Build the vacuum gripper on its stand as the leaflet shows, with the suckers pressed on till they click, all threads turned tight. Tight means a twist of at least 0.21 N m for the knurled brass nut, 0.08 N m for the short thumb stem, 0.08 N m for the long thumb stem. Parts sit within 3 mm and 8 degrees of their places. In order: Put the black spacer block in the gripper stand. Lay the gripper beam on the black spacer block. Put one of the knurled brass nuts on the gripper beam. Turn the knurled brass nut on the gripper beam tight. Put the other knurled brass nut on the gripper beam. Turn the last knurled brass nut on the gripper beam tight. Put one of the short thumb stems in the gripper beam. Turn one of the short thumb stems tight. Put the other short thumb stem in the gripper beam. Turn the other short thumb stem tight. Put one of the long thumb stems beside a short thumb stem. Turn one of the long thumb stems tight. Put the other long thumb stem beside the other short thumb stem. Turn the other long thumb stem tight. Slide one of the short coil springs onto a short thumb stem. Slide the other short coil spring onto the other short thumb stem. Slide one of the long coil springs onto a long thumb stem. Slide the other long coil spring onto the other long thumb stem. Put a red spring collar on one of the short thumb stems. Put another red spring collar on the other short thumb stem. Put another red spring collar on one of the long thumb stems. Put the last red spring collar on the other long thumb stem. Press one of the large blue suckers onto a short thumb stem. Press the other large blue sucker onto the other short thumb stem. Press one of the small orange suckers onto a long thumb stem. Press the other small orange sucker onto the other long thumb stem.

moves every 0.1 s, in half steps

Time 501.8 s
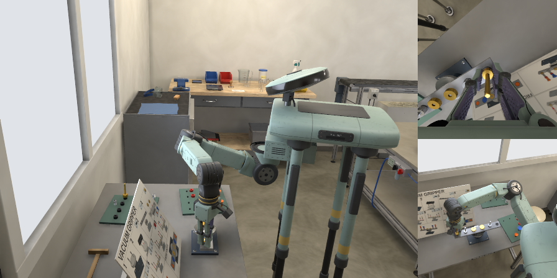C521 R503685497500600500441500419020e482634584

R499502498498608501500
R499502498500608500500e498504501
R499502498500610500500e497506500
R499502498500610500500e498502501
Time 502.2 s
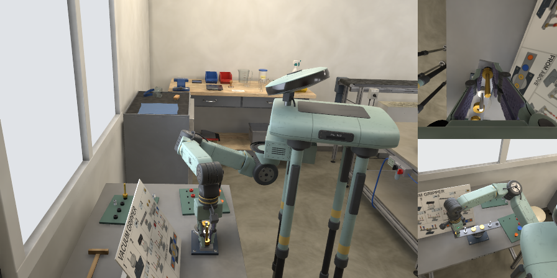C521 R503685497500600500401500484020e482635584

R499502498500608500500e497506500
R499502498500608500500
R499502498500608500500e499506498
R499502498498610501500e498504501
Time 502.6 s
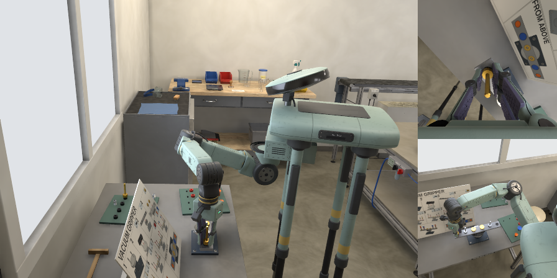C521 R503685497500600500419500559020e482634584

R499502498500608500500e501496502
R500502500500608500500e500500500
R500502500500610500500
R500502500500606500500e497506500
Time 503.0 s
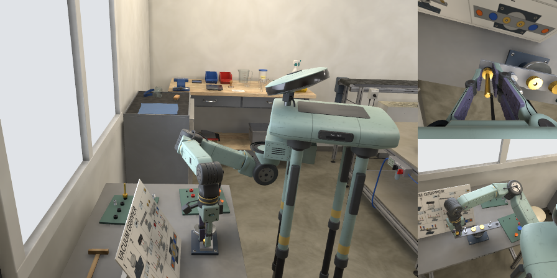C521 R503685497500600500483500599020e482634585

R500502500500608500500e499504498
R500502500500610500500e498508497
R500502500500608500500e499504498
R500502500500600500500
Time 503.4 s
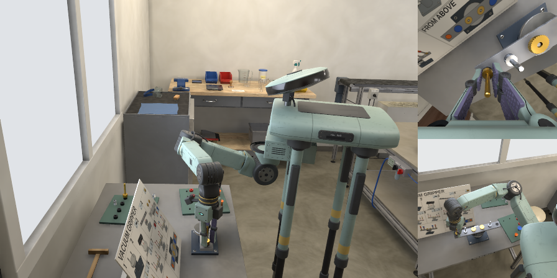C521 R503685497500600500558500582020e482635584

R500502500500564500500
hold
R500502500500504500500
hold
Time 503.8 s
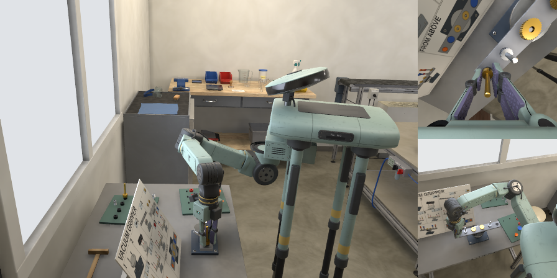C521 R503685497500600500573500568020e483633585

R500502500500498500510
R500502500500492500508
R500502500500480500500
R500500500500444500500
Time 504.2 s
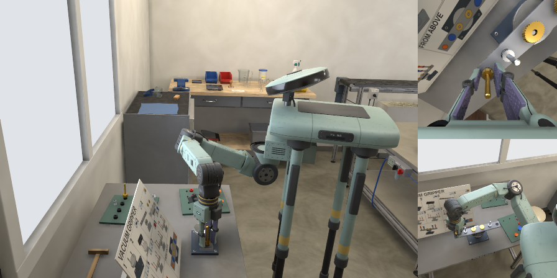C521 R503685497500600500569500573028e482633585

R500500500500406500500
R500500500500388500500e487538490
R500500500500384500500
R500500500500384500500
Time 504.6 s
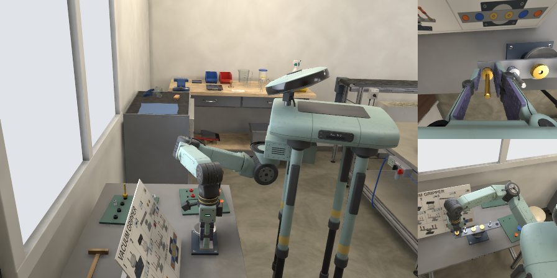C521 R503685497500600500501500600028e480640583

R500500500500388500500
R500500500500386500500e498514494
R500500500500384500500e500502497
R500500500500386500500
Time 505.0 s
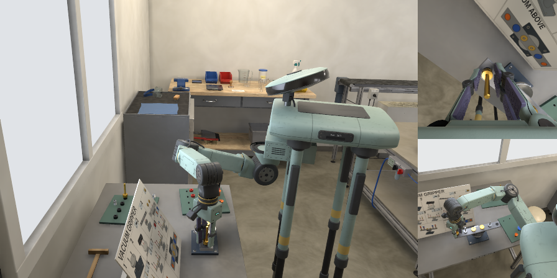C521 R503685497500600500421500562028e479643582

R500498500498384501500e501494502
R500500500498384501500
R500500500500386500500e500500500
R500500500500386500500e503492500
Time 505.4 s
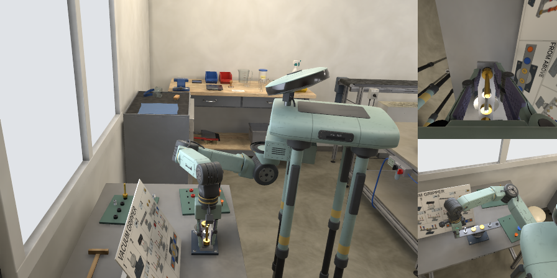C521 R503685497500600500401500483028e479644582

R500500500500384500500
R501500502501386502500e498508497
R500500500500384500500e502494499
R499500498500386500500
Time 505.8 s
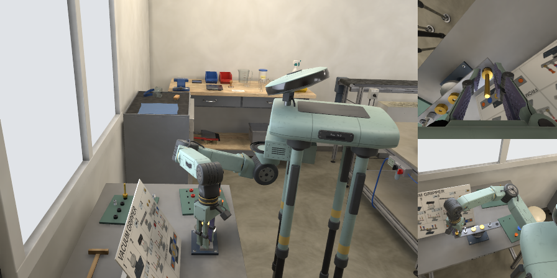C521 R503685497500600500446500416028e479643582

R500500500500384500500e501498502
R500500500500384500500e502496499
R500498500500386500500
R500500500500386500500e501494502
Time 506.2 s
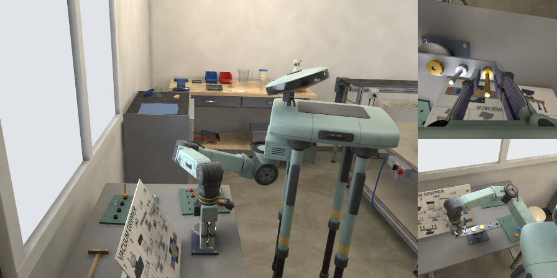C521 R503685497500600500516500401028e479644582

R500502500500386500500
R500500500500386500500
R500500500500386500500e500498500
R500500500500384500500
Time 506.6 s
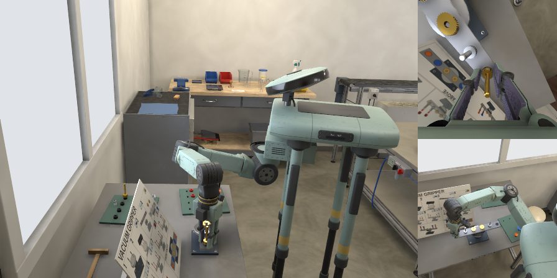C521 R503685497500600500583500444028e479644582

R500498500498394501472
R502500499500436500500
R500500500500492500500e501496502
R500500500500550500500e505478506
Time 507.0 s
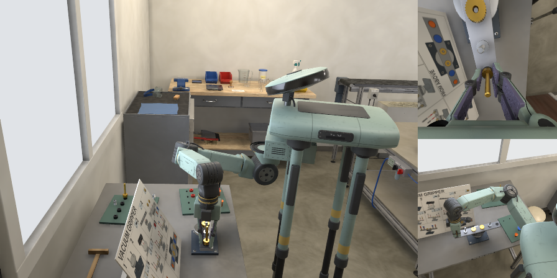C521 R503685497500600500599500483021e479645582

R500500500500594500500
R500500500500614500500
R500500500500616500500
R500500500500616500500
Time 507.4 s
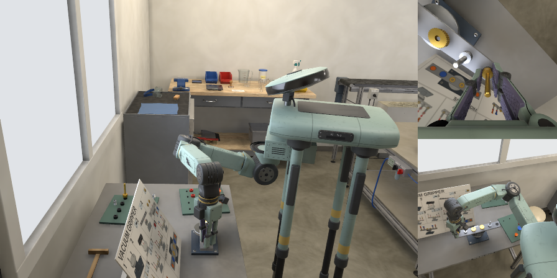C521 R503685497500600500557500418020e480639584

R500500500500616500500
R500500500500614500500e505484503
R502500499500614500500e503496500
R502500499500614500500e503496500
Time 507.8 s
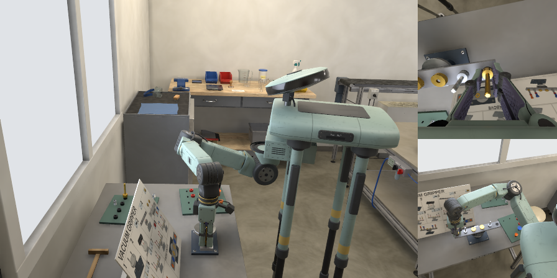C521 R503685497500600500478500402020e482635584

R502500499500614500500e500502500
R502500499500616500500
R500500497500616500500e497504500
R499500498500614500500e498502501
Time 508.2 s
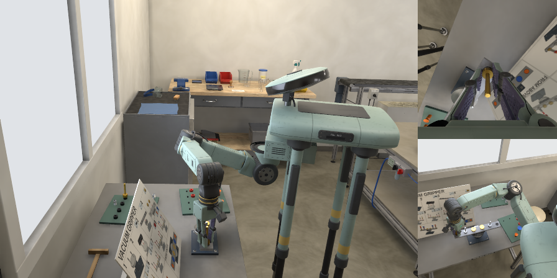C521 R503685497500600501413500450020e482634584

R499500498499614498500e498504501
R499500498498618501500e500500503
R499500498500616500500e501496502
R499500498500614500500e499502498
